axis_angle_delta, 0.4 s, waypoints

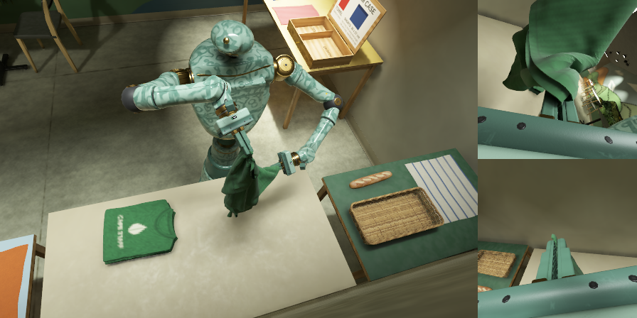R 530 -95 1586, 86 28 -43, 31 -95 0, 4. L 420 88 1176, 17 -98 -8, -74 -18 65, 3. Base. Camera 945 -298 2293, -47 20 -86, 27 96 8

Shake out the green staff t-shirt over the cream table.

right position: 0.1 -2.2 -2.9; rotation: -0.16 0.17 0.97 1.9; gripper: 0.0
left position: 0.3 3.2 3.8; rotation: -0.12 0.98 0.14 16.7; gripper: 0.3
base: 0.0 0.0 0.0
